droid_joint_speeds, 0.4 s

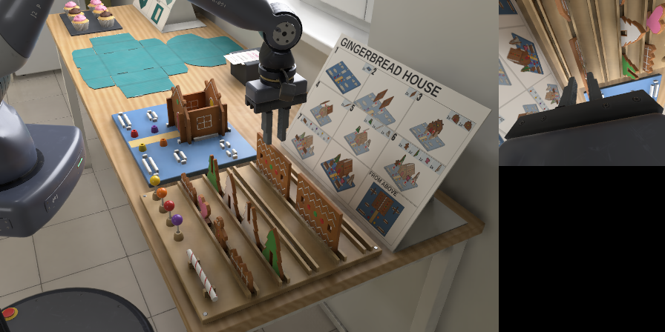R joints -16 49 72 0 59 -105, 569 143 124, 0 0 -100, -86 -51 0, 22. Torso joints 521. Base. Camera 578 -691 620, -6 82 -57, 100 8 1

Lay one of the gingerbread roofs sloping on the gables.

[0.00, 0.03, 0.02, 0.00, -0.05, 0.00, 0.80, 0.000, 0.000, 0.000, 0.000]
